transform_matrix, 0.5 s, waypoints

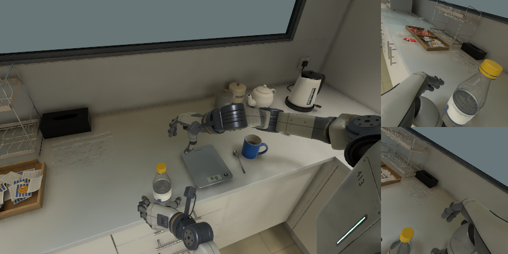R 514 -119 290, 28 7 -96, 85 -49 21, 60, tips 15 9 124, 23 84 125, 7 84 125, -10 40 66, -22 39 60. L 530 -18 104, 35 -73 -59, -90 -43 1, 96, tips 15 12 123, 21 -106 124, 4 -106 125, -13 -107 121, -28 -104 102. Camera 309 338 754, 28 -73 -63, -92 -39 5
right matrix: 0.450 0.847 0.283 0.514 0.871 -0.487 0.073 -0.119 0.199 0.214 -0.956 0.290; gripper: 0.060; thumb: 0.015 0.009 0.124; index: 0.023 0.084 0.125; middle: 0.007 0.084 0.125; ring: -0.010 0.040 0.066; little: -0.022 0.039 0.060
left matrix: 0.259 -0.901 0.348 0.530 -0.525 -0.434 -0.732 -0.018 0.811 0.007 -0.586 0.104; gripper: 0.096; thumb: 0.015 0.012 0.123; index: 0.021 -0.106 0.124; middle: 0.004 -0.106 0.125; ring: -0.013 -0.107 0.121; little: -0.028 -0.104 0.102

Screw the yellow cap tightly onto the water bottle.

right matrix: 0.450 0.847 0.282 0.514 0.870 -0.488 0.077 -0.119 0.203 0.210 -0.956 0.290; index: 0.023 0.085 0.125; middle: 0.007 0.085 0.125; little: -0.021 0.040 0.059
left matrix: 0.259 -0.902 0.345 0.509 -0.525 -0.431 -0.734 0.025 0.811 0.009 -0.585 0.121; index: 0.021 -0.105 0.125; ring: -0.012 -0.106 0.121; little: -0.028 -0.105 0.102
